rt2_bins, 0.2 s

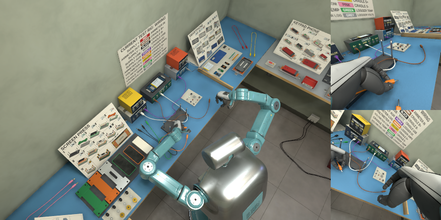R 469 -309 223, 0 4 -100, 100 -7 0, 11, tips 15 29 124, 16 65 126, 7 44 75. L 561 -88 21, -18 -52 -84, -95 32 0, 0, tips 15 -36 124, 16 -57 125, 7 -44 67. Base. Camera 65 501 1474, 41 -34 -85, -65 -76 -1

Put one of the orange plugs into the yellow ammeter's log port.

0 128 128 128 128 128 128 226 128 128 128 128 128 128 128 128 128 126 125 143 126 128 128 255 128 128 128 128 128 128 128 128 127 128 128 128
